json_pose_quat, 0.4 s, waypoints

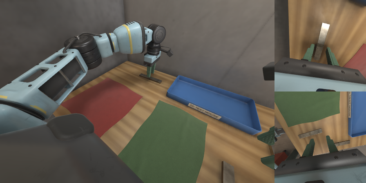R 422 -122 147, 0 0 -100, 100 -1 0, 40. L 666 277 41, 0 1 -100, -100 -7 0, 40. Base. Camera 229 50 347, 58 44 -69, 60 -80 0
{"right": {"position": [0.422, -0.122, 0.147], "rotation": [0.001, 0.710, 0.704, 0.002], "gripper": 0.040}, "left": {"position": [0.666, 0.277, 0.041], "rotation": [0.004, -0.732, 0.682, 0.003], "gripper": 0.040}, "base": [0.000, 0.000, 0.000]}

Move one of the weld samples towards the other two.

{"right": {"position": [0.421, -0.122, 0.147]}, "left": {"position": [0.667, 0.276, 0.015], "rotation": [0.004, -0.732, 0.682, 0.002], "gripper": 0.000}}
